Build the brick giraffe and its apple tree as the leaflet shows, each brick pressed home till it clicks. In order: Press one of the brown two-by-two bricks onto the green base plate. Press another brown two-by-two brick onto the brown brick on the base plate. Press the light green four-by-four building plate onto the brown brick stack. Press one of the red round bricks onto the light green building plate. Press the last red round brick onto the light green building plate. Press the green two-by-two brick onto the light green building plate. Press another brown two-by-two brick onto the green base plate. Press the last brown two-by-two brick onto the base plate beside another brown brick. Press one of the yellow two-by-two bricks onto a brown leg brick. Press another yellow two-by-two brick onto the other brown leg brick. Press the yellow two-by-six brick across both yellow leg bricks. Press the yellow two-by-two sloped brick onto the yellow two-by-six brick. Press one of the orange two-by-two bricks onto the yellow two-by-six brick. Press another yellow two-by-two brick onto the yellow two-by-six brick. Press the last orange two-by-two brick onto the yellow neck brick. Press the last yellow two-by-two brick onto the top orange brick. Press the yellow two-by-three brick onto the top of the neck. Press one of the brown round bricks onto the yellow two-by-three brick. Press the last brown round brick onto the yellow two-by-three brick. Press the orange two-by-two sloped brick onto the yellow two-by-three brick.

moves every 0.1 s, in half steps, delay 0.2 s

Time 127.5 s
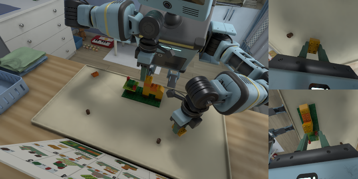C547 R516603365502600500469500405036e447558401 L554626321500600499584500555031e627584339

R413518461 L462444562500476500500
R413522461 L459452565502476501500
R413524461e468520523 L458454566503476500500e462446508
R415530461e472518521 L457458568501474498500e459440512
R415532461 L457458571500474500500e457454511
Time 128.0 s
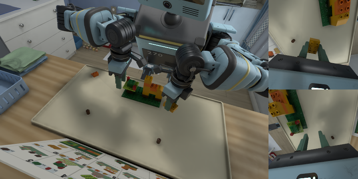C547 R491608354501600500469501405036e436565407 L543611338500600500569500573031e617573340

R418538464 L454464571500476500500e451464512
R421542463 L454466571500476500500
R423550465 L454472574503476500500
R430556468 L454480574503476500500
R451556478 L460496561500474500500
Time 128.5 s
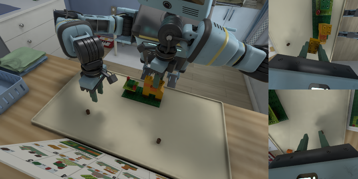C547 R469620343501600500469500405036e431572411 L530601358500600500549500587031e604562343

R470550486499502502500 L472508547500476500500
R488534493 L486516527502482501500
R497518497 L494518508502488501500
R500508500 L497512500500494500500
L500504500
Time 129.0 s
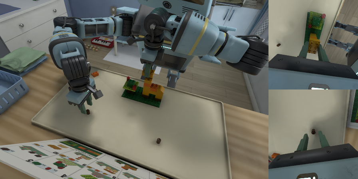C547 R461631340500600500468500405036e430578411 L524603368500600500532500595031e596560346

R500500500
hold
hold
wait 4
L501504498
L501508498
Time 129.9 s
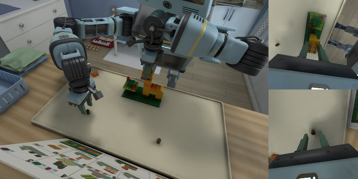C547 R461631340500600499468499405036e430578411 L524604368500600500531500595031e595560346

L500510500498500499500
L497508500
L497506500
L497504500
L500508500
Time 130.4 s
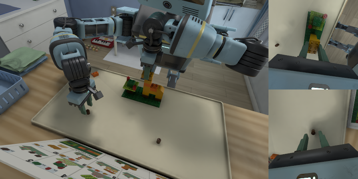C547 R461631340500600499468499405036e430578411 L523606368501600499531501595031e595561345

L500512500e503498500
L500514500
L500518500
hold
hold
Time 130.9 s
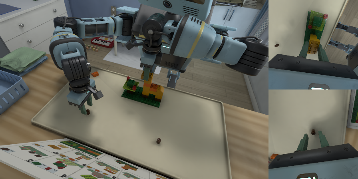C547 R461631340500600499468499405036e430578411 L523607368500600499531501595031e595560346

R500514500500500500494 L500508500
R497526500501500498500 L500502500500500500512
R497528500 L500500500
R500520500500500500494
R500514500
R500508500500500500476
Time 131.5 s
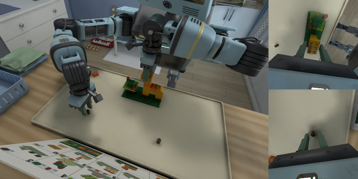C547 R461636340501600500468500405024e429581411 L523607368500600499531501595043e595561345

L500500500
hold
hold
R500500500 L500496500
R500492500 L500480500
R503482500 L507466498500498500500
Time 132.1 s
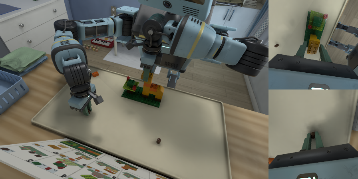C547 R461637340501600500468500405015e429581411 L523607368500600499531501595043e595560346

R515468507 L532472490500488500500
R531456513 L560486477500476500493
R552446519 L578500466502466501500e584498489
R568440525 L583510457502458501500
R575442531e516460493 L579516448500456500500
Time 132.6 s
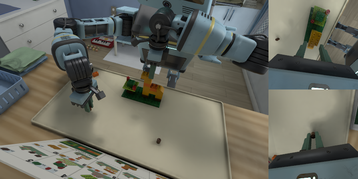C547 R465629342501600500468500405015e430577411 L532601365500600499519501598037e608558344

R581446533500498500500 L570522441501454498500
R583448535 L558526433501454498500e565518499
R584450533 L546530426498454499500e551516501
R584454533502500501500 L528534419498456499500e533520498
R586456534 L510538415500456500500e512524495
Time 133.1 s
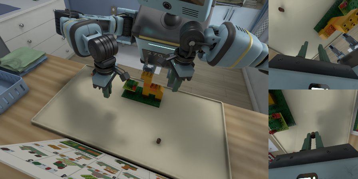C547 R487614351500600499468500405015e436566407 L551607349500600500476500597036e628563343

R588454534500500500500 L490536414500454500500e492516494
R589458537 L476538416500454500500
R589460537 L463538423500456500500
R586466534 L453538428499456502500
R575476528 L445540431499454502500
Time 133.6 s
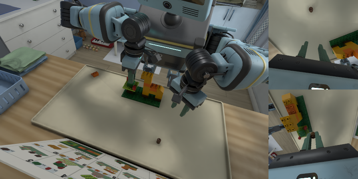C547 R512601360500600500468500405015e448557401 L551617326500600500437500578036e624569341

R557488522 L442540439500454500500
R531502513 L447538454498454499500e436514499
R512510505500498500500 L460536470498458499500e452510502
R503510503 L476524485499470502500
L490516497499482502500
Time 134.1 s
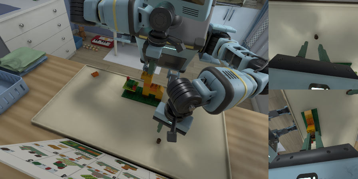C547 R527598366500600500469500405015e457553397 L538628310501600500410500544036e607574340

L497506500499490502500
hold
L500500500
hold
hold
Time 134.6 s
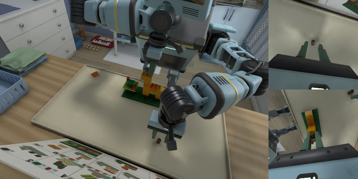C547 R527599367500600500469500405015e457553397 L536631309500600500405500532036e606575340

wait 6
R500506497500500497500
R501510496498500496500
R500510497
R497508500
R499506502
R499504502
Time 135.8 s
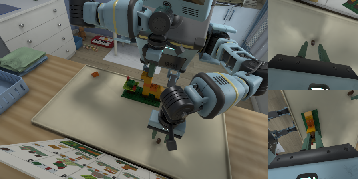C547 R527600366502600500469500405015e456555397 L536631309500600500405500532036e606575339

R499504502
R500508500
R501508498
R501508498
hold
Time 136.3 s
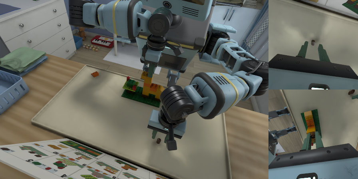C547 R527602366501600499469500405015e455555397 L536631309500600500405500532036e606575340

hold
R500502500 L501512498500500500494
R500500500500500500512 L500524497
L500528497
L500524500500500500494
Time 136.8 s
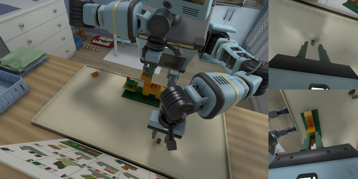C547 R527602366501600499469500405015e455555397 L536633309500600500405500532030e606576339

L502516501
L500506500
L500502500
L500502500500500500476
hold
